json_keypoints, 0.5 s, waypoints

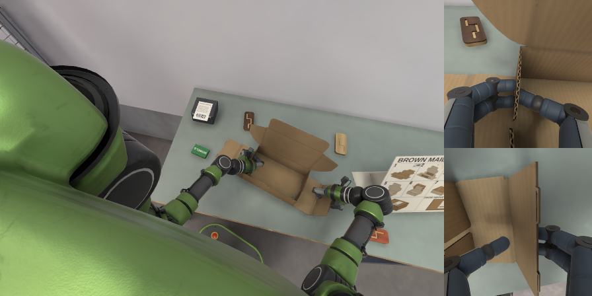R 494 -224 46, 5 7 -100, 4 -100 -6, 22, tips 0 -20 130, 12 20 131, -12 19 131. L 529 126 37, 81 -4 -58, -2 -100 4, 0, tips 0 4 126, 12 -9 132, -12 -10 129. Base. Camera 84 34 926, 39 25 -89, 53 -85 0
{"right": {"points": [487.6, -231.5, 165.5, 493.3, -202.6, 47.3, 494.8, -244.4, 44.6], "thumb": [0.0, -19.6, 129.8], "index": [11.5, 19.9, 131.0], "middle": [-11.5, 19.0, 131.1]}, "left": {"points": [431.6, 130.6, 107.3, 528.9, 116.2, 37.7, 529.2, 136.2, 37.0], "thumb": [0.0, 4.5, 126.3], "index": [11.5, -9.4, 131.6], "middle": [-11.5, -10.4, 128.5]}, "base": [0.0, 0.0, 0.000]}

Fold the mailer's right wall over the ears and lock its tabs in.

{"right": {"points": [480.6, -211.0, 172.4, 494.2, -190.7, 53.7, 495.3, -225.1, 52.9], "thumb": [0.0, -10.0, 129.8], "index": [11.5, 22.5, 130.9], "middle": [-11.5, 19.5, 130.1]}, "left": {"points": [427.7, 130.0, 95.8, 527.1, 114.3, 29.7, 527.6, 134.2, 28.7], "thumb": [0.0, -11.1, 114.8], "index": [11.5, 7.4, 120.6], "middle": [-11.5, 5.4, 120.6]}, "base": [-0.1, 0.0, 0.000]}
